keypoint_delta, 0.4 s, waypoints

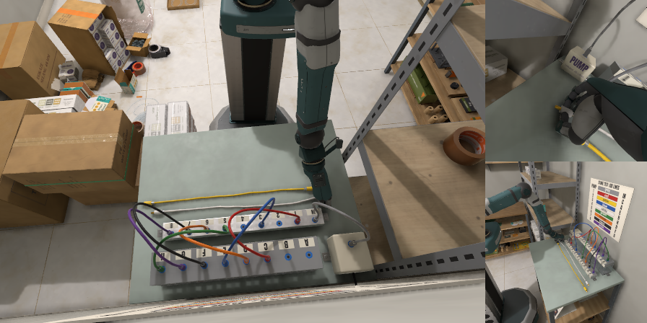R 232 832 273, 19 98 -3, 9 -4 -99, 1, tips 18 34 106, 21 56 107, 7 44 70. Base. Camera 827, -3 90 44, 100 3 0

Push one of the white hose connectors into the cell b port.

R500500500501499495500499504t502511495i500488493m500500496 B500500500
